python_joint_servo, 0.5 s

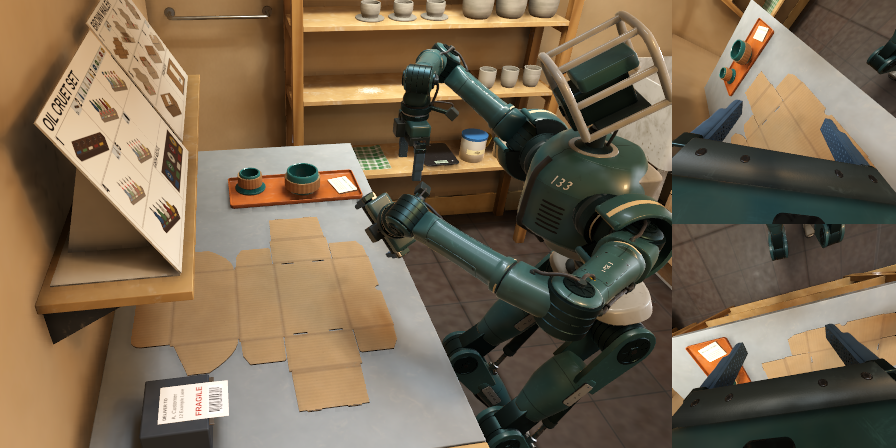R joints 128 43 -99 108 -58 98 -115, 382 -165 1078, 0 0 -100, 0 100 0, 110. L joints 99 41 -87 91 -52 58 -106, 508 40 1038, 5 -76 -64, -48 55 -69, 110. Torso joints 312. Base. Camera 779 1032 1728, -15 -82 -55, -99 16 3
right.servo_j([2.230, 0.746, -1.720, 1.877, -1.020, 1.717, -2.007])
right.gripper.move(0.110)
left.servo_j([1.727, 0.713, -1.527, 1.589, -0.903, 1.016, -1.850])
left.gripper.move(0.110)
torso.move(0.312)
base.move(0.000, 0.000, 0.000)

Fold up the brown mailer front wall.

right.servo_j([2.224, 0.749, -1.724, 1.886, -1.027, 1.708, -2.004])
left.servo_j([1.844, 0.554, -1.674, 1.498, -1.292, 1.295, -2.063])
torso.move(0.317)
